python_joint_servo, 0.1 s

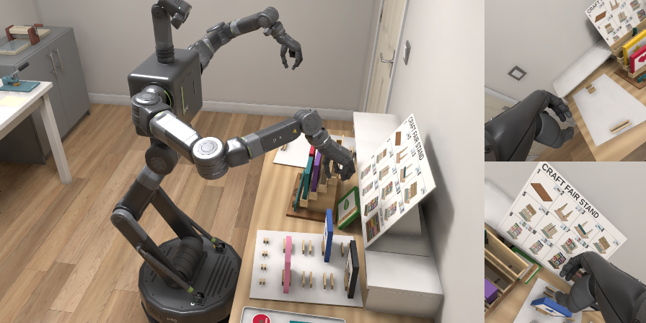R joints 83 35 -72 75 62 -70 32, 638 -203 275, 1 0 -100, 99 13 1, 28, tips 15 25 124, 24 68 125, 6 68 125, -10 40 66, -22 39 59. L joints 131 94 -105 118 85 -80 24, 370 430 360, 0 0 -100, -100 0 0, 16, tips 15 -31 124, 24 -62 126, 6 -63 125, -10 -40 66, -21 -39 60. Torso joints 374. Base. Camera 661 -1388 1128, -22 79 -57, 96 26 -1
right.servo_j([1.452, 0.619, -1.250, 1.309, 1.075, -1.222, 0.553])
right.gripper.move(0.028)
right.move_thumb(0.015, 0.025, 0.124)
right.move_index(0.024, 0.068, 0.125)
right.move_middle(0.006, 0.068, 0.125)
right.move_ring(-0.010, 0.040, 0.066)
right.move_little(-0.022, 0.039, 0.059)
left.servo_j([2.294, 1.648, -1.834, 2.067, 1.479, -1.402, 0.426])
left.gripper.move(0.016)
left.move_thumb(0.015, -0.031, 0.124)
left.move_index(0.024, -0.062, 0.126)
left.move_middle(0.006, -0.063, 0.125)
left.move_ring(-0.010, -0.040, 0.066)
left.move_little(-0.021, -0.039, 0.060)
torso.move(0.374)
base.move(0.000, 0.000, 0.000)

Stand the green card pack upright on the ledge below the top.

right.servo_j([1.372, 0.689, -1.241, 1.294, 1.087, -1.127, 0.462])
right.gripper.move(0.027)
right.move_index(0.024, 0.067, 0.125)
right.move_little(-0.021, 0.040, 0.059)
left.servo_j([2.294, 1.648, -1.834, 2.067, 1.478, -1.401, 0.425])
left.move_ring(-0.010, -0.040, 0.065)
base.move(0.000, 0.000, -0.001)
